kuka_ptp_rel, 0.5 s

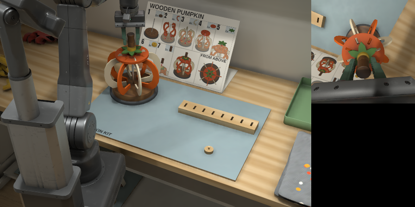R joints 1 25 79 0 76 167, 536 -72 245, 0 0 -100, -22 98 0, 37. Torso joints 413. Camera -962 -487 1137, 77 17 -61, 20 -98 -2

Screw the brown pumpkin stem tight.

PTP_REL {A1 -0.04, A2 0.09, A3 -0.18, A4 -0.16, A5 0.38, A6 -55.81}
